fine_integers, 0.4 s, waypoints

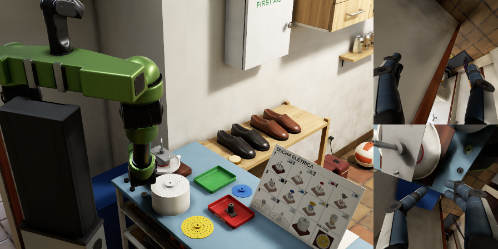R 558 39 1030, -2 -1 -100, -100 2 2, 34, tips 0 -26 145, 12 25 147, -12 25 147. L 531 686 1112, 33 34 -88, -94 6 -33, 126, tips 0 75 145, 12 -74 147, -12 -74 147. Base. Camera -994 -765 2129, 82 30 -49, 34 -94 -2
55814,3851,102958,21826,-22317,-44,3355,0,-2591,14525,1152,2474,14688,-1151,2473,14656,53147,68621,111205,-18671,18697,100,12610,0,7518,14543,1152,-7410,14652,-1151,-7410,14652,0,0,0

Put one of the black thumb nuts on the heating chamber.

50710,10226,92258,22924,-21529,66,3344,0,-2638,14531,1151,2486,14683,-1152,2513,14669,53183,68618,111184,-18662,18695,110,12610,0,7519,14543,1152,-7410,14652,-1151,-7410,14652,-1,-3,-1
